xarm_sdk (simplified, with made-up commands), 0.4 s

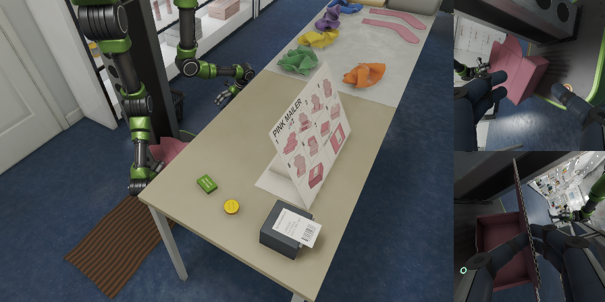R 111 -207 506, -29 94 -16, 30 24 92, 0, tips 0 -7 144, 12 6 146, -12 6 147. L 131 280 533, -36 -83 -43, -9 49 -87, 56, tips 0 37 146, 12 -36 146, -12 -36 147. Base. Camera 935 -807 1597, -40 56 -73, 84 54 -5
right.set_servo_cartesian([111.0, -207.4, 505.5, 99.7, -20.5, -166.6])
right.set_gripper_position(0)
right.move_thumb(0.0, -7.2, 144.0)
right.move_index(11.5, 5.9, 145.7)
right.move_middle(-11.5, 6.3, 146.8)
left.set_servo_cartesian([131.3, 280.3, 533.0, -116.5, -14.6, 163.4])
left.set_gripper_position(379)
left.move_thumb(0.0, 37.1, 145.6)
left.move_index(11.5, -36.1, 146.5)
left.move_middle(-11.5, -36.3, 146.7)
base.move(0.0, 0.0, 0.0)

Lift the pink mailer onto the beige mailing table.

right.set_servo_cartesian([159.6, -165.2, 533.4, 105.9, -27.4, -166.1])
right.set_gripper_position(3)
right.move_thumb(0.0, 21.2, 125.2)
right.move_index(11.5, -15.9, 133.2)
right.move_middle(-11.5, -19.7, 131.8)
left.set_servo_cartesian([131.3, 280.3, 533.1, -116.5, -14.6, 163.4])
left.set_gripper_position(380)
left.move_thumb(0.0, 36.9, 145.6)
left.move_index(11.5, -36.2, 146.4)
left.move_middle(-11.5, -36.5, 146.5)
base.move(-0.1, 0.0, 0.0)
